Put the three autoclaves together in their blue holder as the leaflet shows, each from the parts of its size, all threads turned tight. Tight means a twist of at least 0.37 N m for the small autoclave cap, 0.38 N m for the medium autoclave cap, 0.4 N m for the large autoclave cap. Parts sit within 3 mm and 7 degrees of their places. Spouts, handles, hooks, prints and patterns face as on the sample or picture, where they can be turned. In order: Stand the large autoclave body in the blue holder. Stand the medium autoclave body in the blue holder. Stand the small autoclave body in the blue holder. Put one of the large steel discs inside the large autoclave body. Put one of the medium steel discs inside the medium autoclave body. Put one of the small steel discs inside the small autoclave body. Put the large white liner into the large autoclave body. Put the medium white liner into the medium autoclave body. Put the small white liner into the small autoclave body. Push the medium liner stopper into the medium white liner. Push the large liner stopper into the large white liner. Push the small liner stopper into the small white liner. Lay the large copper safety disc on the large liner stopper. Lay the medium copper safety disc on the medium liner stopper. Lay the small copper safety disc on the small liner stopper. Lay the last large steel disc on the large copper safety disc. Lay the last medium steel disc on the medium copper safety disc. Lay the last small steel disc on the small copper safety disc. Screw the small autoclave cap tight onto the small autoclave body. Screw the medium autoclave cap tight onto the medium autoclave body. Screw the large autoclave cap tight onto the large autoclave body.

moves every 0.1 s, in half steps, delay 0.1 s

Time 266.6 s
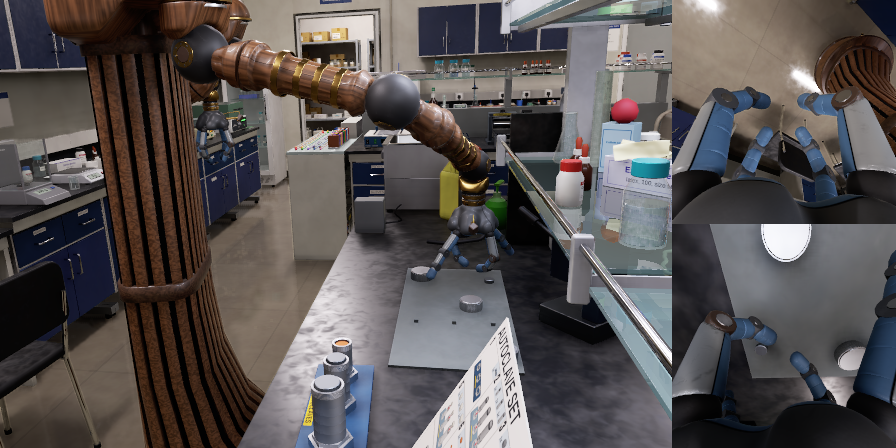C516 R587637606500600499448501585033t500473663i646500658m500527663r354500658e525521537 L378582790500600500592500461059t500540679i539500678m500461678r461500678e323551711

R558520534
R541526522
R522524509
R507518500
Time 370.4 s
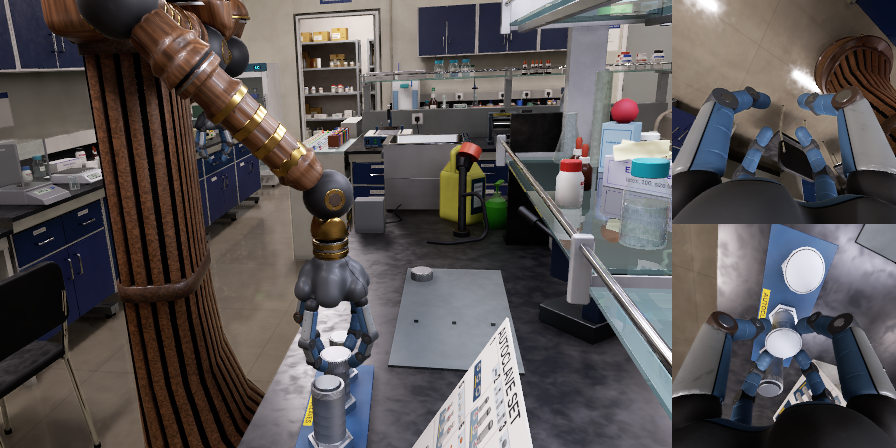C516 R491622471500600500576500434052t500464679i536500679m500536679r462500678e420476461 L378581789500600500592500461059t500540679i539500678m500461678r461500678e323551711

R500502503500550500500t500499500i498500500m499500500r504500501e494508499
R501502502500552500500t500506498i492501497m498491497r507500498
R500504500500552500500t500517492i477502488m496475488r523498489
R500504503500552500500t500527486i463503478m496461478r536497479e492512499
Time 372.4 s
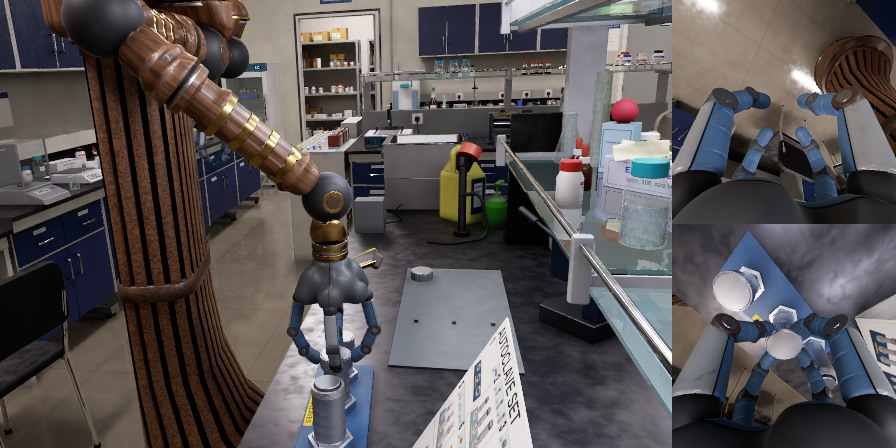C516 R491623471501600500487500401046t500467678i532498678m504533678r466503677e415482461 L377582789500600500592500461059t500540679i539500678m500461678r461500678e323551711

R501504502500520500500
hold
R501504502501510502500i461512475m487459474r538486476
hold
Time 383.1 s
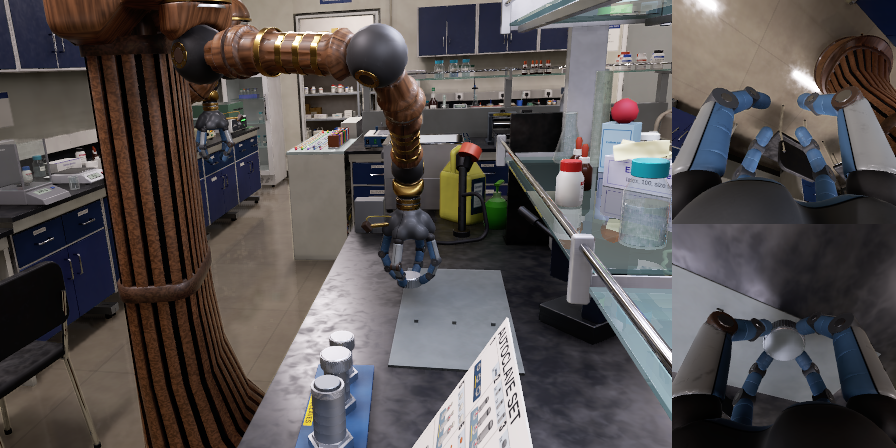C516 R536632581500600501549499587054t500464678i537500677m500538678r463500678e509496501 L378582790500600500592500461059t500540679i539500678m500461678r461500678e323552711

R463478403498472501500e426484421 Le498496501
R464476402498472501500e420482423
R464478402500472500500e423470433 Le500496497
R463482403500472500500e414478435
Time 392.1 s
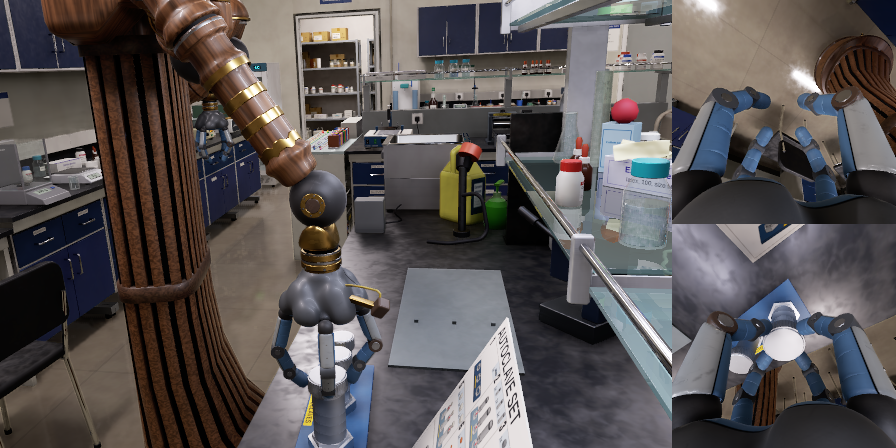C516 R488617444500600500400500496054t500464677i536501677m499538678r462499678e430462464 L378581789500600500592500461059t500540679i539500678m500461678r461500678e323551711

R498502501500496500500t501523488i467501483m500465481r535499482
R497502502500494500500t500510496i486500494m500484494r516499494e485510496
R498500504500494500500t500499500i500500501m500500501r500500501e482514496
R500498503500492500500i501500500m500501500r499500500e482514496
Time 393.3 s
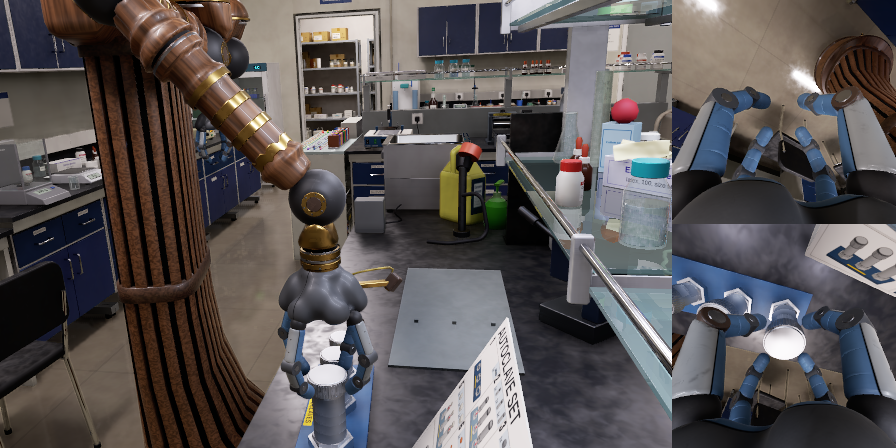C516 R488617444500600500455500411073t500453678i548500679m500546679r453500679e418471462 L377581789500600500592500461059t500540679i539500678m500461678r461500678e323551711

R500498503500406500500
R502500503500406500500e489512498
R500500503500408500500
R501498502500410500500e489512498
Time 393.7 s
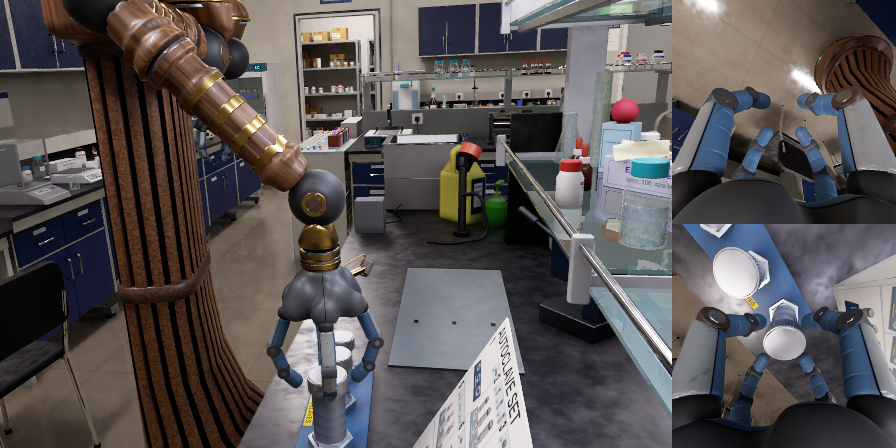C516 R488617445500600500526500403074t500453678i547500678m500547679r453500679e415474462 L377581789500600500592500461059t500540679i539500678m500461678r461500678e323551711

R501498502500410500500
R501500502500408500500e494510499
R500500503500408500500
R501498502500410500500e494508499
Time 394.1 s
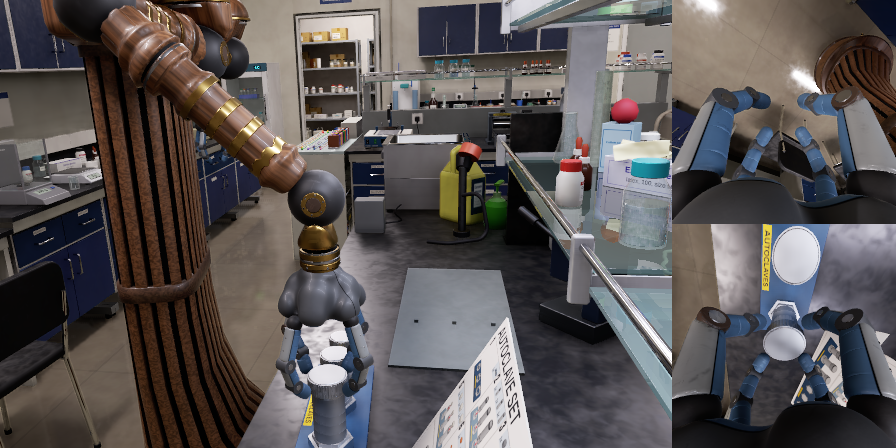C516 R488617444500600500582500443074t500453678i547500678m500547679r453500679e413476462 L377581789500600500592500461059t500540679i539500678m500461678r461500678e323552711

R501498502500410500500
R501498502500408500500
R500500503498408501500e497508500
R501498502498410501500
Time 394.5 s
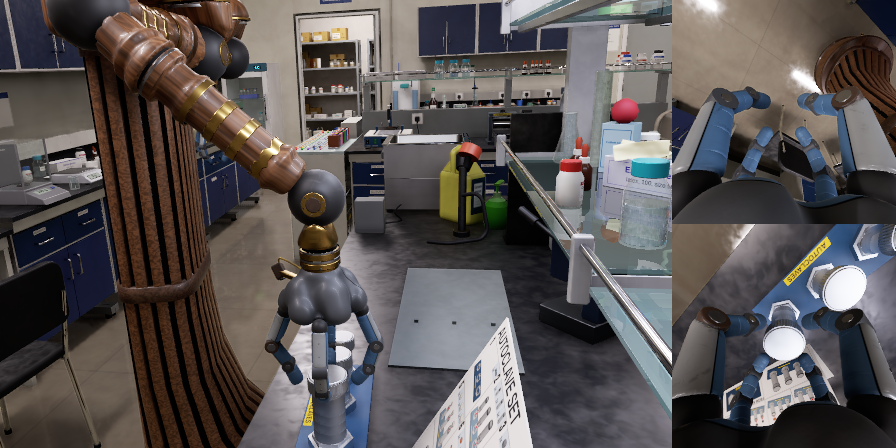C516 R487617444500600500598500519074t500453678i547500678m500547679r453500679e411478461 L377581789500600500592500461059t500540679i539500678m500461678r461500678e323551711

R501498502500410500500e497504500
R501500502500408500500
R501500502500408500500e497506500
R500498503500410500500
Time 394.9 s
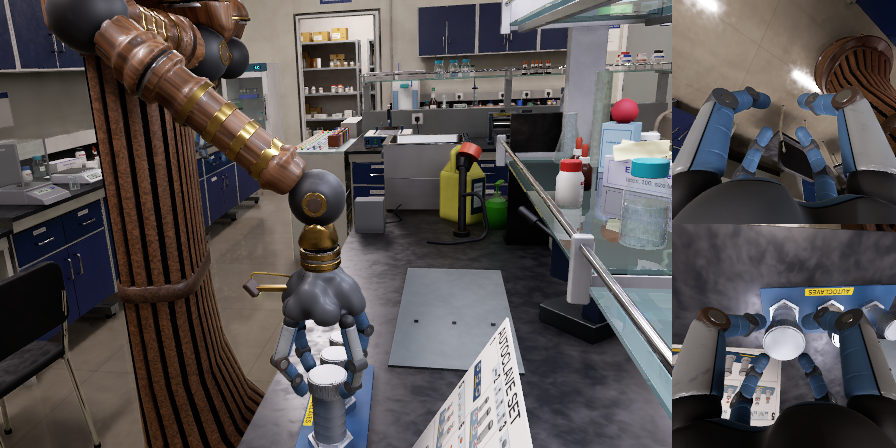C516 R488617444500600500569500573074t500453678i547500678m500547679r453500679e410480461 L377581789500600500592500461059t500540679i539500678m500461678r461500678e323551711

R500496503500410500500e496502501
R500498503500408500500
R501498502500408500500e497506500
R501498502500410500500
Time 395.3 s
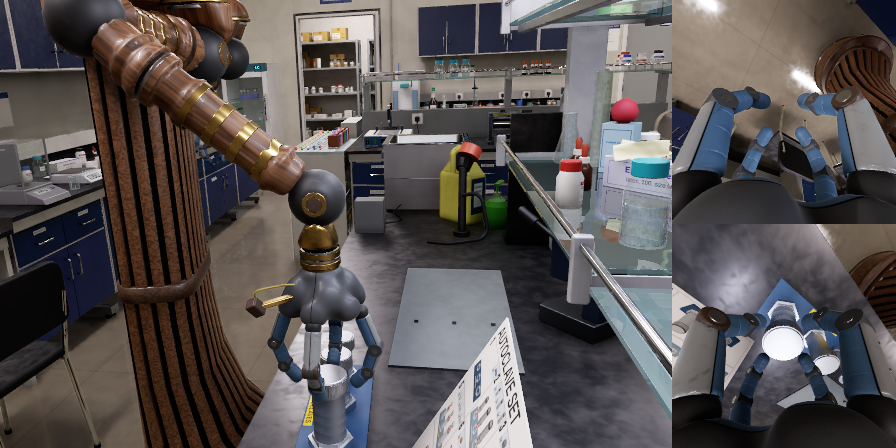C516 R487616444500600500505500600074t500453678i547500678m500547679r453500679e409481461 L377581789500600500592500461059t500540679i539500678m500461678r461500678e323551711

R501500502500410500500e497506500
R501500502500408500500
R501498502499408498500e500502500
R500500503499408498500
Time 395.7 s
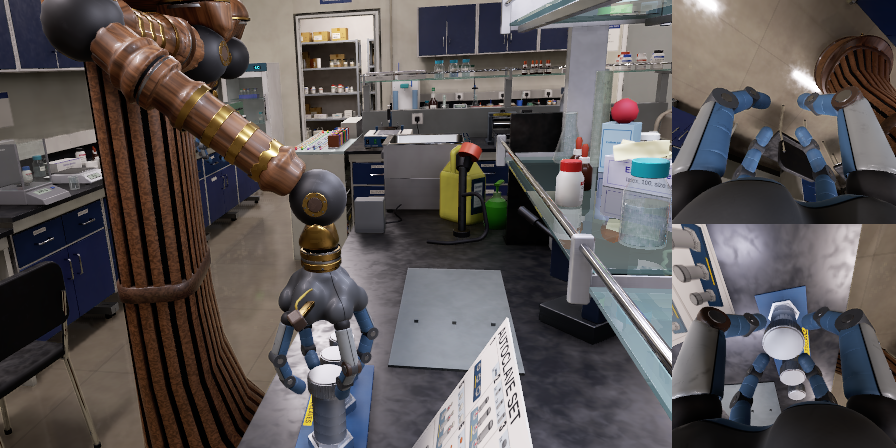C516 R488617444500600500439500579074t500453678i547500678m500547679r453500679e408482461 L377581789500600500592500461059t500540679i539500678m500461678r461500678e323551711

R500498503500408500500
R501498502500418500500e500502500
R503498500500452500500
R502498503
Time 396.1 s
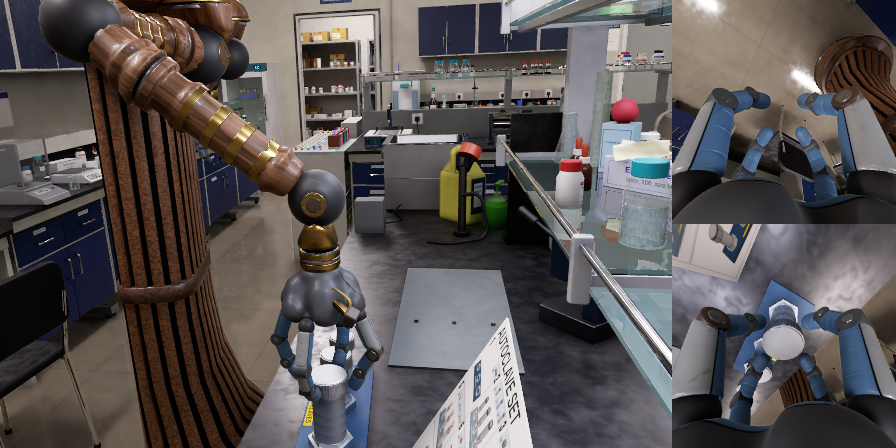C516 R487617444500600500406500533074t500453678i547500678m500547679r453500679e408482461 L377581789500600500592500461059t500540679i539500678m500461678r461500678e323552712

hold
hold
R501498502500502500500t500502500i498500500m500497500r503500500
R501498502500504500500t500504500i496500500m500496500r505500500
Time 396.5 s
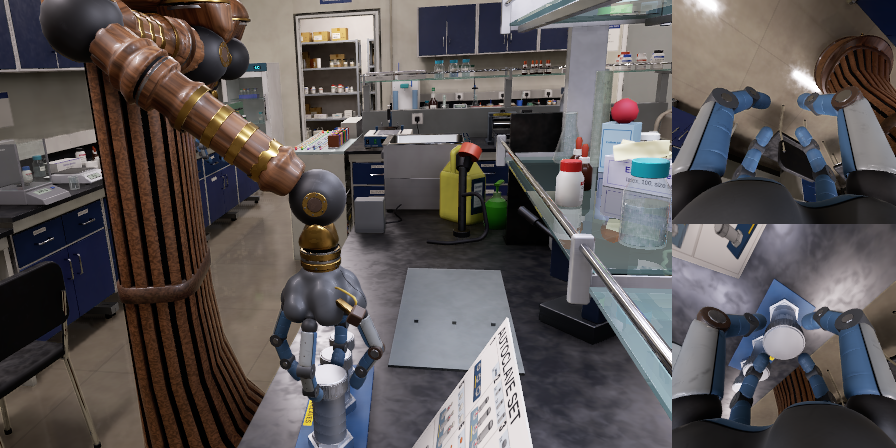C516 R488616444500600500406500534073t500454678i546500678m500546679r453500679e408482461 L377581789500600500592500461059t500540679i539500678m500461678r461500678e323552712

R501500502500506500500m500496500r505500500
R500500503500508500500t500504500i496500500m500496500r505500500
R500498503500520500500t500504500i496500500m500496500r505500500
R501498502500536500500t500504500i496500500m500496500r505500500
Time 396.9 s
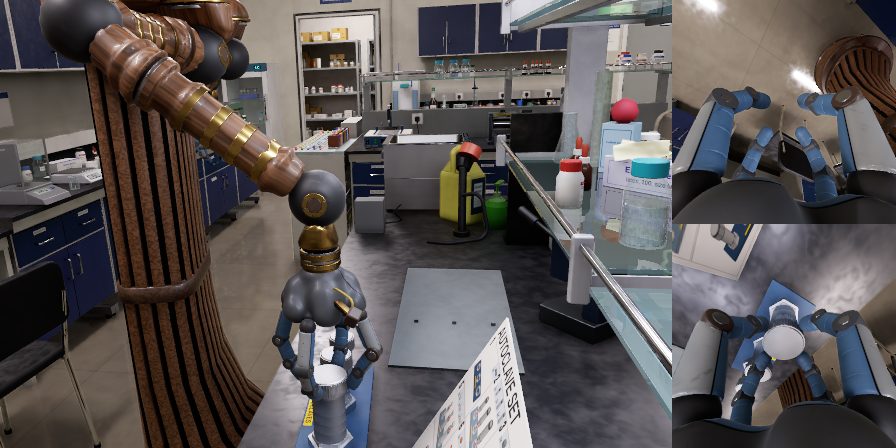C516 R487617444500600501409500542063t500459678i542500678m500541679r460500679e407482461 L377581789500600500592500461059t500540679i539500678m500461678r461500678e323552712

R501500502498560501500t500501500i496500500m500496500r505500500e504498499
R500502500498582501500t500499500i496500500m500496500r501500500e507492500
R501502502500590500500t500501500i499500500m500499500r503500499
R500502503500592500500t500513496i483500493m500482493r520500492e500500500
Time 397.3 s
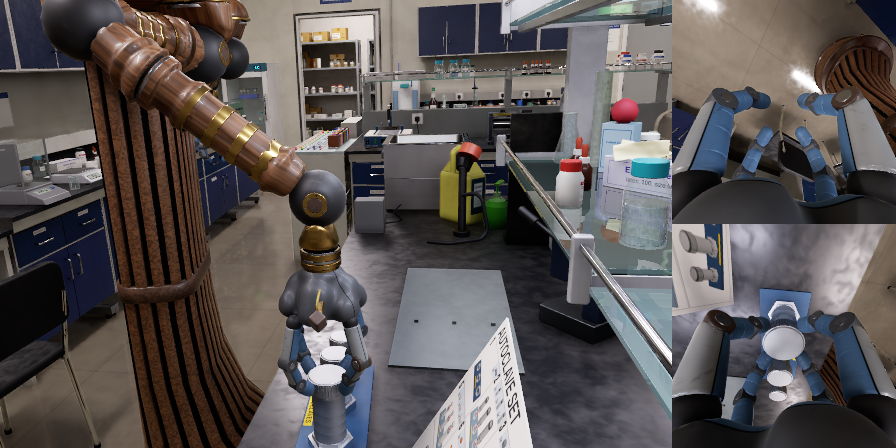C516 R488617445500600500446500584060t500459679i539499679m500539679r461501679e408482461 L377582789500600500592500461059t500540679i539500678m500461678r461500678e323552711

R501502502500592500500t500524489i468501483m500467483r535499482
R501502502498592501500t500529485i460501477m500460476r543499475e514488499
R498500501498592501500e520476500
R498500501500592500500t500527486m499461477e516480501
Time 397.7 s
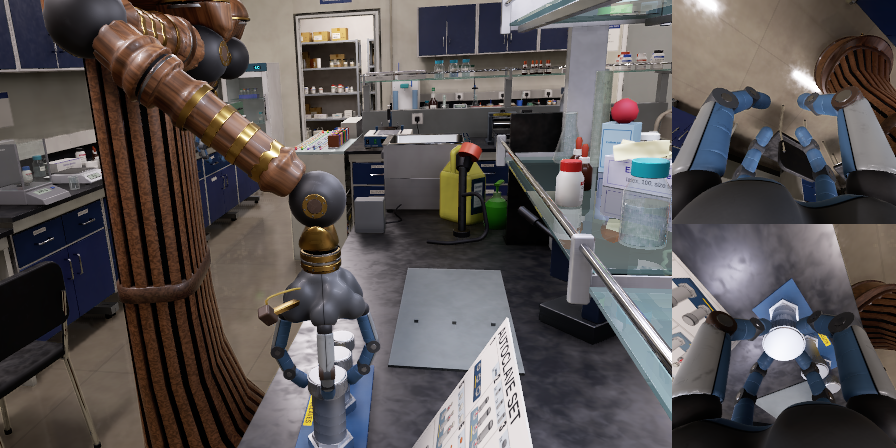C516 R488617444500600500514500599054t500463678i537499678m501536678r464501678e411479461 L377581789500600500592500461059t500540679i539500678m500461678r461500678e323551711

R500500503500592500500m498461477r541498476
R500500503501592502500
R500500503501592502500e510492500
R500500503500592500500
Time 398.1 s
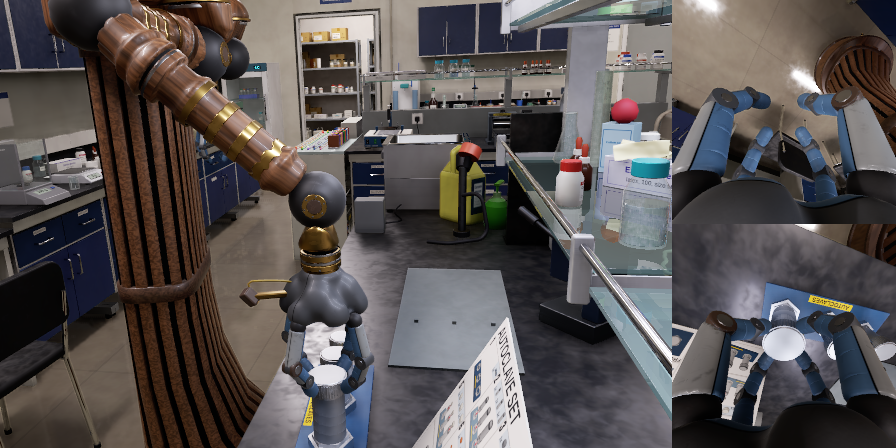C516 R488617444500600500576500566054t500463678i537499678m501536678r464501678e412478461 L377581789500600500592500461059t500540679i539500678m500461678r461500678e323552711

R500500503500592500500e510490500
R500500503501590502500
R500500503501590502500
R500500503500592500500e508490501
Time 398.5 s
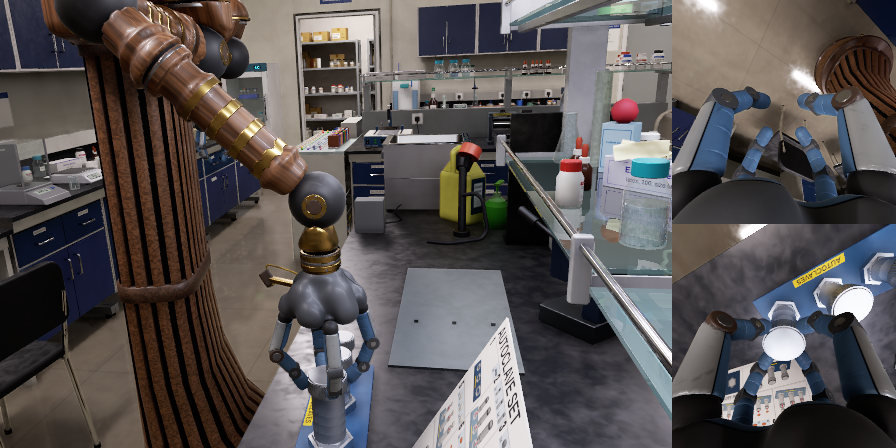C516 R488617444500600500600500501054t500463678i537499678m501536678r464501678e414476461 L378581789500600500592500461059t500540679i539500678m500461678r461500678e323551711

R500500503500592500500
R500500503501592502500e513492500
R500500503500592500500
R500500503500594500500e516490501
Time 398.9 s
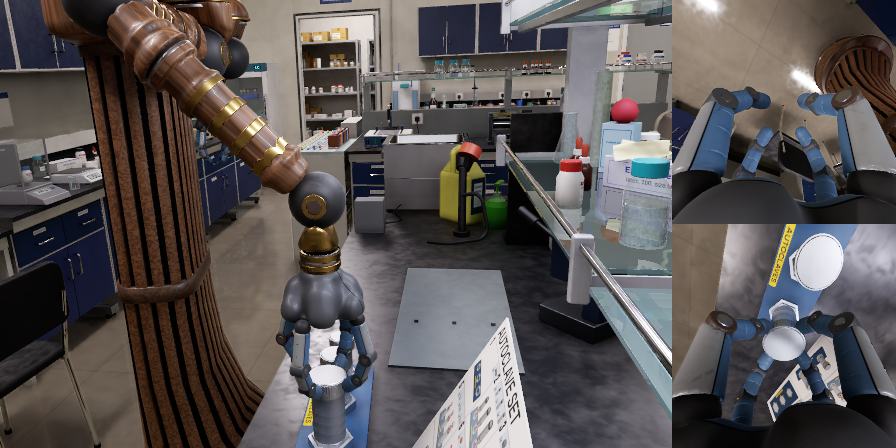C516 R487617444500600500576500435054t500463678i537499678m501536678r464501678e416473462 L377581789500600500592500461059t500540679i539500678m500461678r461500678e323551711

R501498504500596500500i461502478m498461477
R502498503500596500500e518490501
R502500503500596500500e517486502
R501498502500596500500e517486502
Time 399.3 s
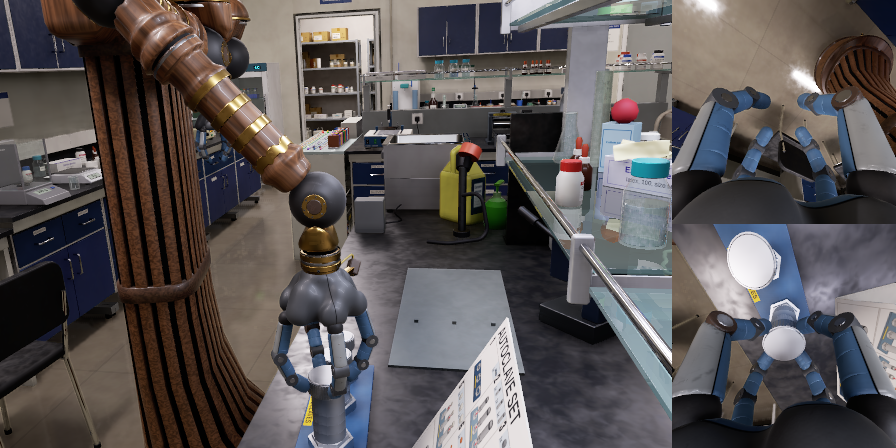C516 R487617444500600500503500400054t500463678i537499678m501536678r463501678e420470462 L377581789500600500592500461059t500540679i539500678m500461678r461500678e323551711

R501498502500596500500e520486503
R501500502500594500500
R501498502500594500500e522486503
R501498502500596500500
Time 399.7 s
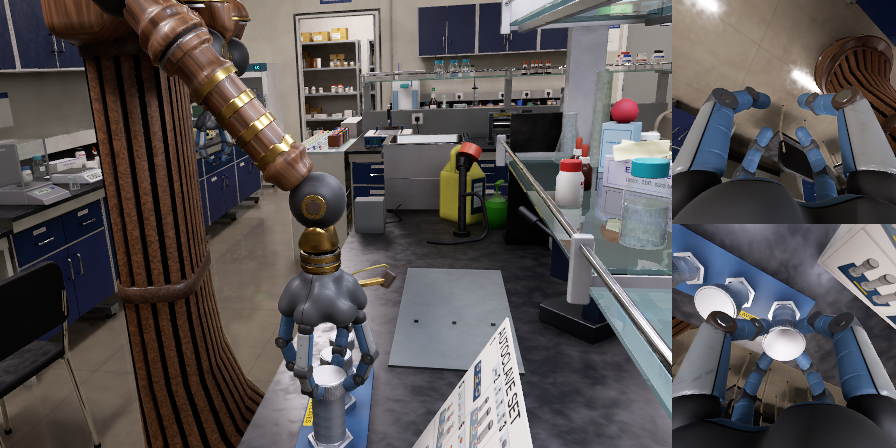C516 R487617444499600500442500418054t500463678i537499678m501536678r463501678e425467463 L377581789500600500592500461059t500540679i539500678m500461678r461500678e323551711

R501498502500596500500e526480505
R501498502500594500500
R501498502498592501500
R501498502498578501500e512492503
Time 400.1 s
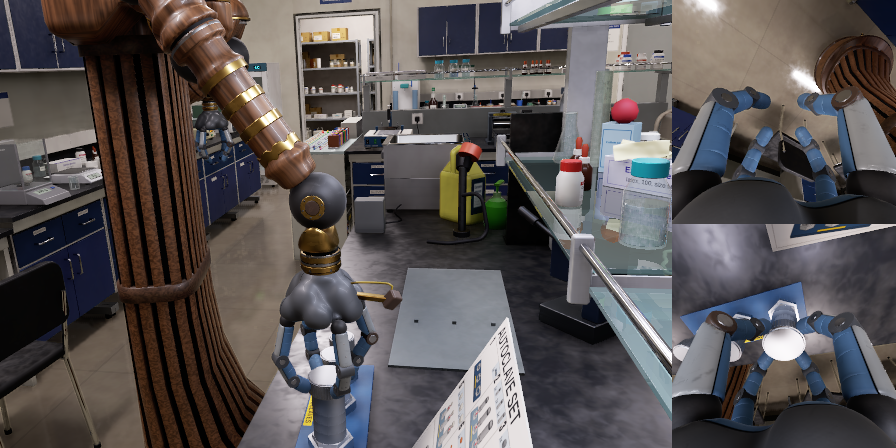C516 R488618444499600500402500478054t500463678i537499678m501536678r463501678e431463464 L377581789500600500592500461059t500540679i539500678m500461678r461500678e323551711

R501498502500542500500
hold
hold
hold
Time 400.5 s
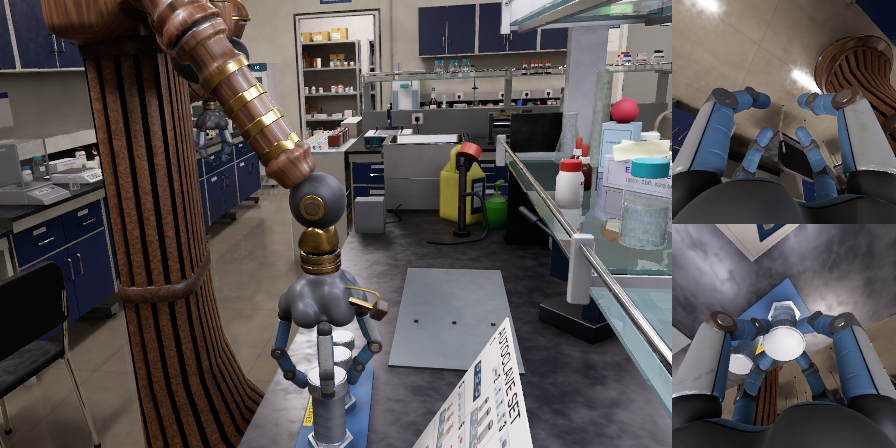C516 R488618444500600501400500496054t500463678i537500678m500536678r463501678e430463464 L377581789500600500592500461059t500540679i539500678m500461678r461500678e323551711

R501498502500496500500t500517492i475502488m498475488r527498487
R501496502499492498500t500503499i495500499m500495499r505500499e486506498
R501496502499492498500t500499500i501500500m500501500r499500500e478508497
R500496503500492500500t500499500m501501500e482512496
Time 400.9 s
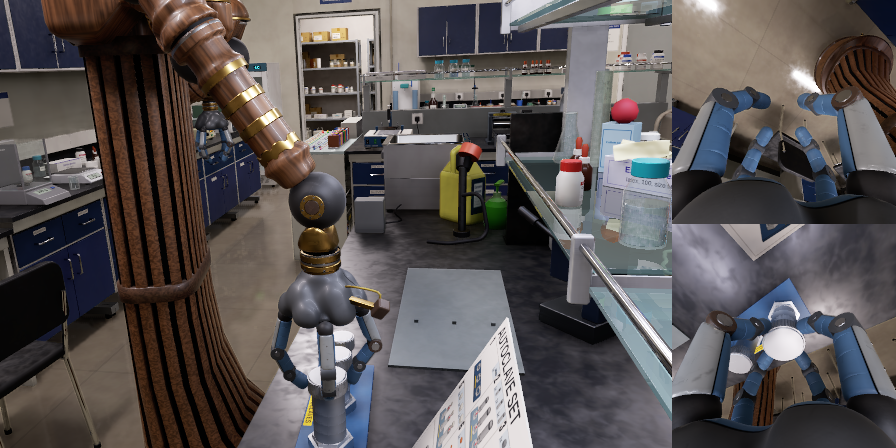C516 R488617444500600500400500492057t500461678i539500678m500538679r461501679e428464464 L378581789500600500592500461059t500540679i539500678m500461678r461500678e323551711

R500496503500482500500t500499499i501499499m501501499r499500499e485510496
R501496502500466500500t500498499i502499499m501501499r499500499
R501496502500438500500t500494500i506500500m500507500r493500500e471522494
R500498503500416500500i506500501m500508500r492500500
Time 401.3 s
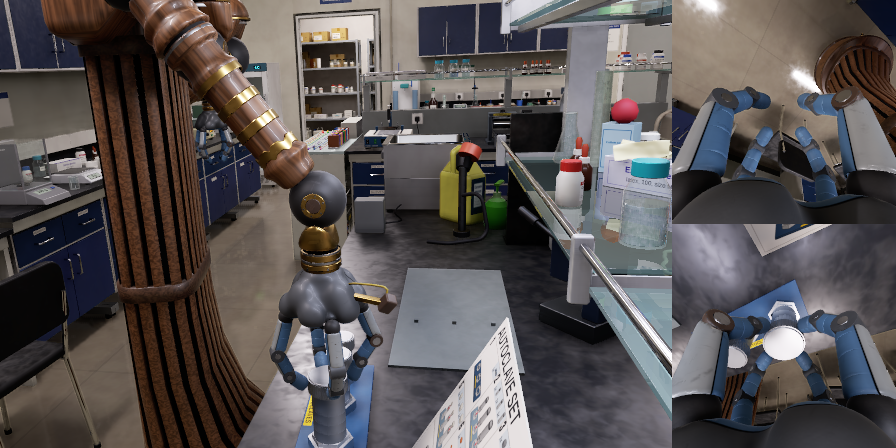C516 R488617444500600501407500464064t500457678i542499678m500542678r458501679e423467463 L378581789500600500592500461059t500540679i539500678m500461678r461500678e323551711

R500498503499406498500m500506501r494500500
R500500503499404498500t500499501m500502501r498500500e480516497
R500500503500404500500
R501498502500404500500e486514498
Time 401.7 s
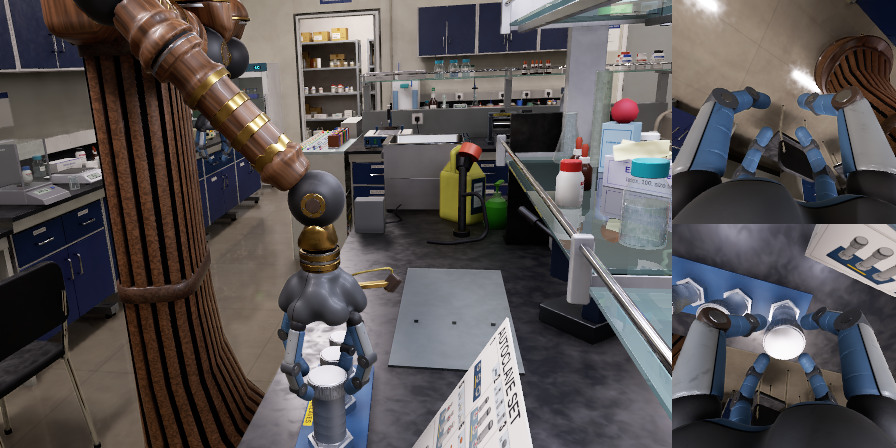C516 R488617445500600500455500411073t500454679i546499678m500547679r453501679e418471462 L377581789500600500592500461059t500540679i539500678m500461678r461500678e323551711

R501498502500406500500
R502500503500408500500t500499500e489514498
R500500503500408500500
R500498500500408500500e492510499
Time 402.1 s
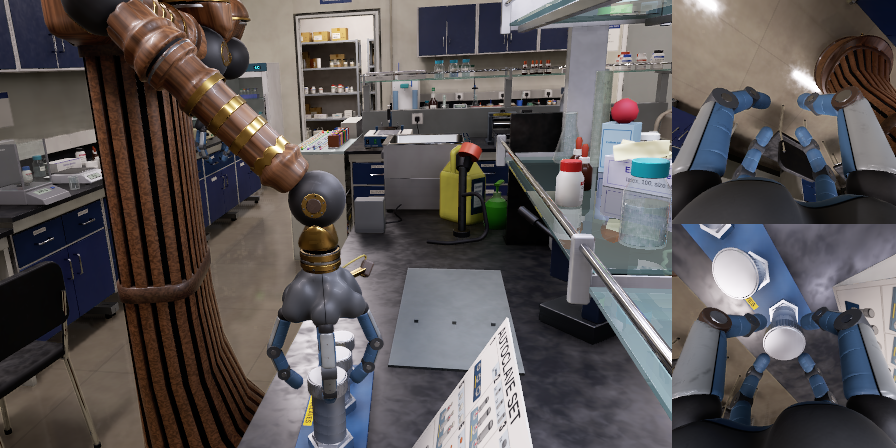C516 R488617445500600500525500403074t500453679i546499678m500547679r453501679e415474462 L377581789500600500592500461059t500540679i539500678m500461678r461500678e323552711

R501498502500410500500
R502500503500410500500
R500500503500408500500e494510499
R500498500500408500500
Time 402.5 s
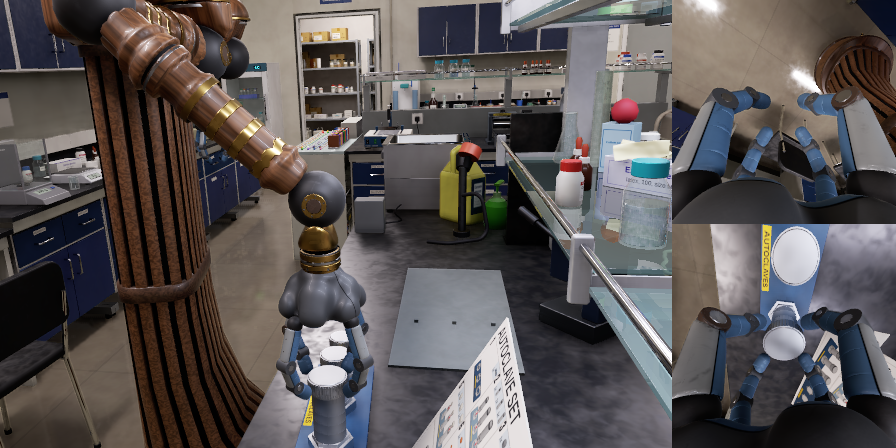C516 R487617444500600501582500443074t500453679i546499678m500547679r453501679e413476461 L377581789500600500592500461059t500540679i539500678m500461678r461500678e323551711

R501498502500410500500e494508499
R501498502500410500500
R501498502498408501500e497506500
R500500503500408500500
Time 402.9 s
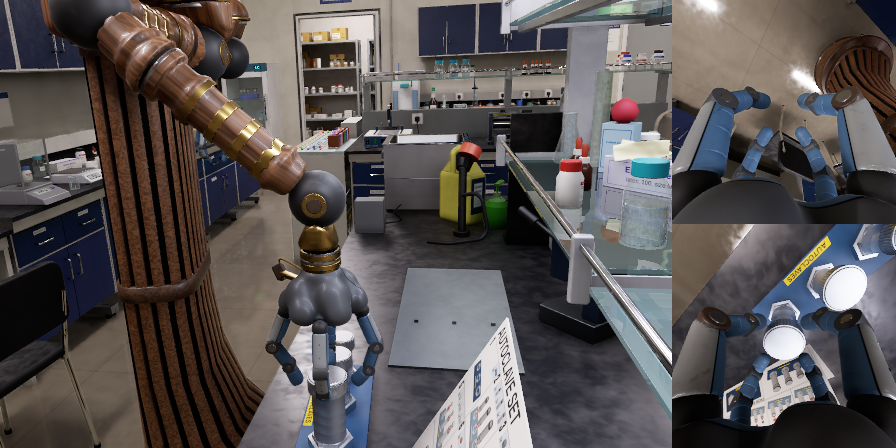C516 R487617444500600500599500510074t500453679i546499678m500547679r453501679e411478461 L377582789500600500592500461059t500540679i539500678m500461678r461500678e323551711

R502498503500408500500e493504500
R501498502499410498500
R501498502500410500500e497506500
R500500503500408500500
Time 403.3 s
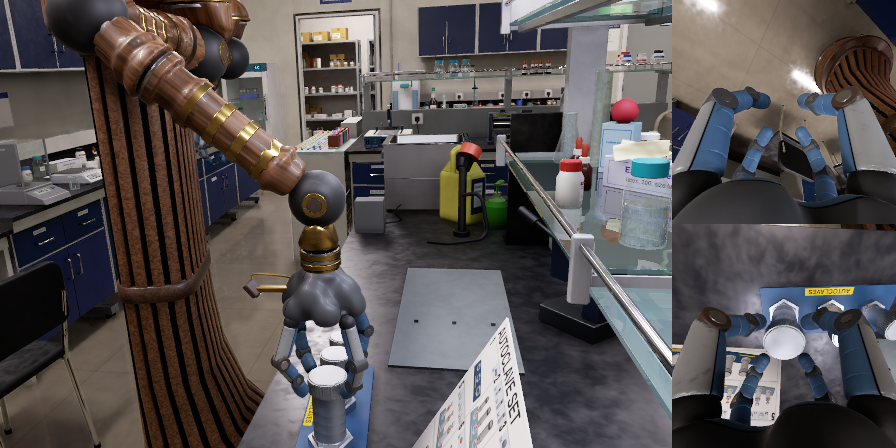C516 R488617444500600501569500573074t500453679i546499678m500547679r453501679e410480461 L377581789500600500592500461059t500540679i539500678m500461678r461500678e323551711

R501498502500408500500e500502500
R500498503500410500500
R501498502500410500500e497506500
R501498502500408500500
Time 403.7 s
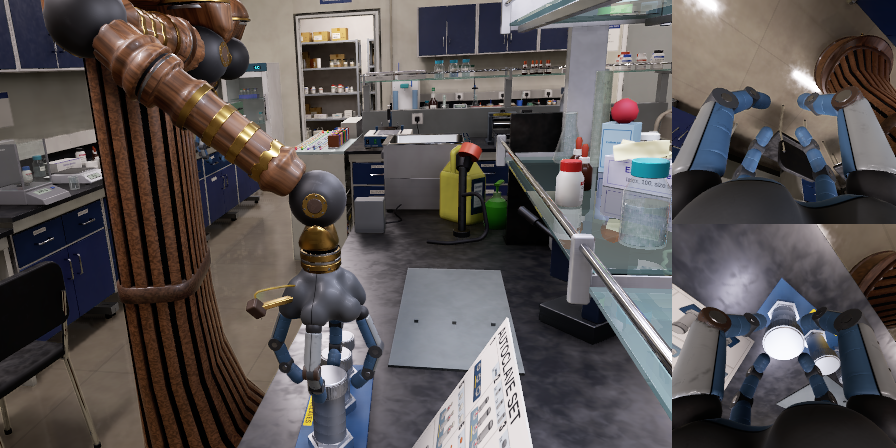C516 R487617444499600501505499600074t500453679i546499679m500547679r453501679e409481461 L377581789500600500592500461059t500540679i539500678m500461678r461500678e323552711

R501498502499408498500e497504500
R500500503499410498500
R500500503500410500500e500502500
R500500503500408500500
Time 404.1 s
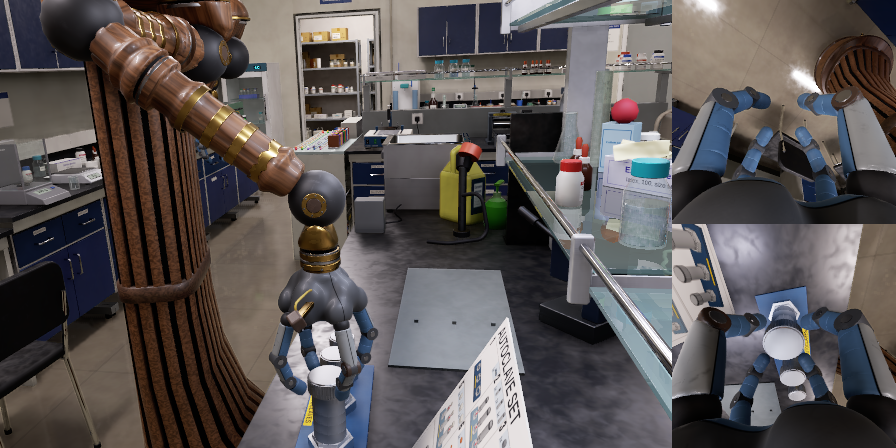C516 R487617445500600500439499579074t500453679i546499679m500547679r453501679e408482461 L377582789500600500592500461059t500540679i539500678m500461678r461500678e323551711

R501496502500408500500e500502500
R501498502500418500500
R501498502500452500500
hold
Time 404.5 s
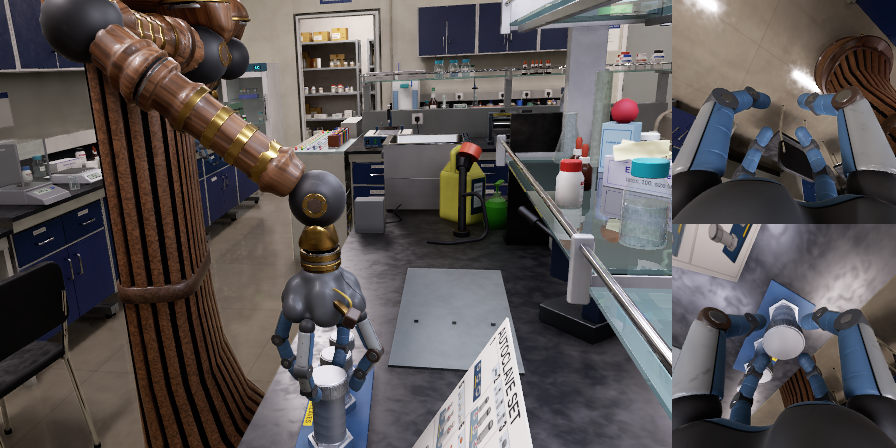C516 R487617444500600501406499534074t500453679i546499679m500547679r453501679e408483461 L377581789500600500592500461059t500540679i539500678m500461678r461500678e323552711

hold
Rt500501500m500499500r500499500
Rt500505500i496501500m500494500r505499500
R501498502500504500500t500505500
R501498502500506500500t500505500i496500500m500494500r505500500
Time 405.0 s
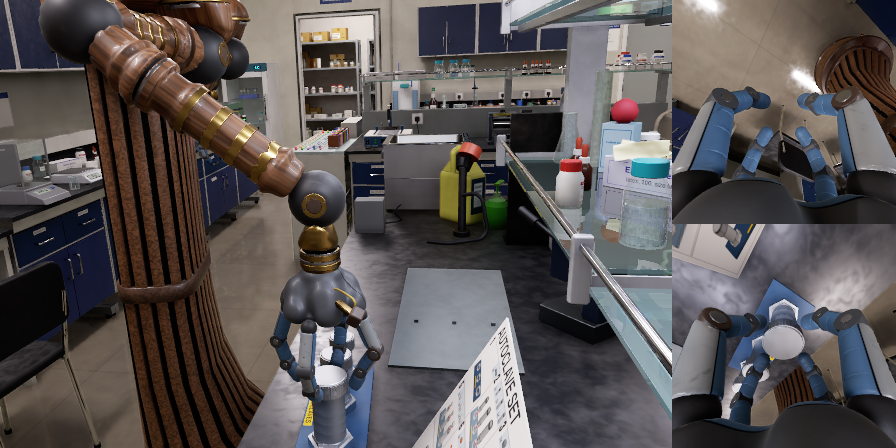C516 R487617444500600501406499535066t500457679i543500679m500543679r456500679e407483461 L377581789500600500592500461059t500540679i539500678m500461678r461500678e323552711

R501500502500508500500t500505500i496500500m500494500r505500500
R501500502500520500500t500505500i496500500m500494500r505500500
R501498502498536501500t500500499i496500500m500494500r505500500e507494500
R501500502498560501500t500499499i496500500m500499499r500501500
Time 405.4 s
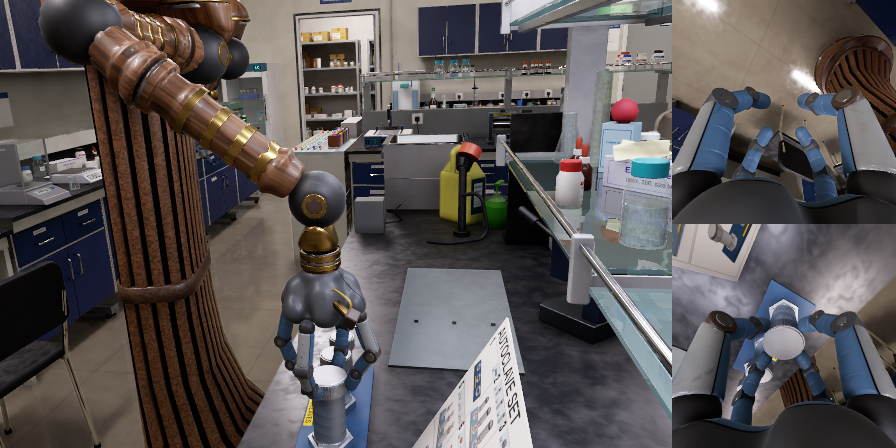C516 R487617444500600501411499546058t500460679i540500679m500539680r460500679e408482461 L377581789500600500592500461059t500540679i539500678m500461678r461500678e323552711

R501502502500582500500t500507498i493500498m500490496r508500497e500498500
R501502502500590500500t500519493i477500489m499474487r524500489
R501502502498592501500t500528487i463500479m499460478r538500479e507494500
R501502502498592501500t500530484i460500476m499456474r542500476
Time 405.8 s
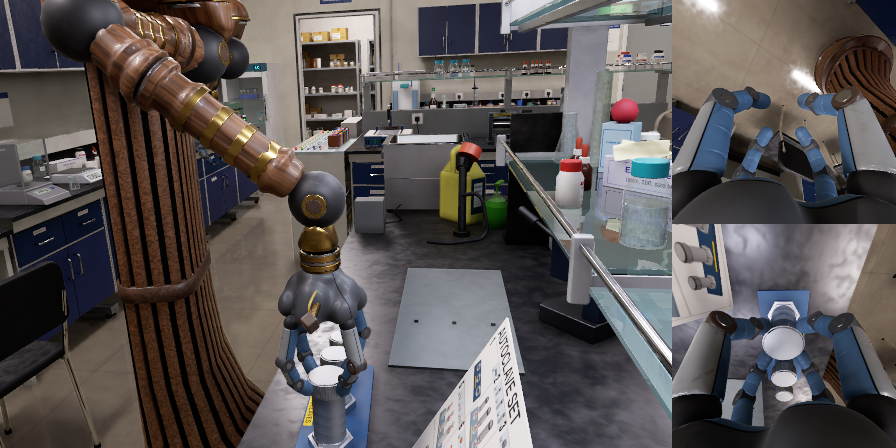C516 R488617444500600501454499589055t500462678i537500678m501537679r462500678e409482461 L377581789500600500592500461059t500540679i539500678m500461678r461500678e323551711

R501500502500592500500r541499477e503494500
R500500503500592500500t500529485i461500477
R501500502500592500500e514488499
R501500502500592500500r540500477e520480500
